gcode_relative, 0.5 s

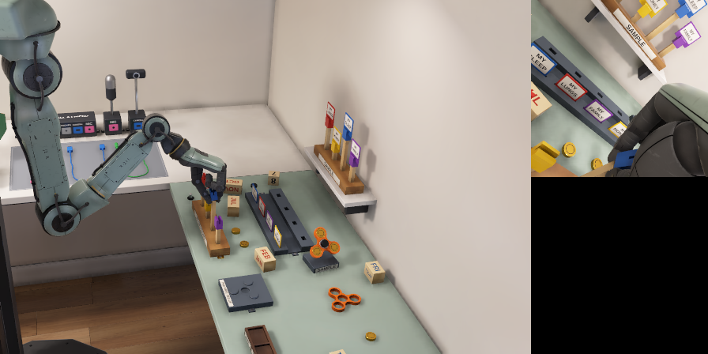R 517 89 911, 16 -22 -96, 99 4 15, 0, tips 18 44 147, 24 67 150, 8 54 75, -13 52 67. Base. Camera 388 -1562 1945, 14 85 -50, 99 -13 6

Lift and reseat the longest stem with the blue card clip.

G91 G1 X0.3 Y0.0 Z1.6
M100 (thumb) -3.6 -14.9 4.3
M100 (index) -0.7 14.6 4.6
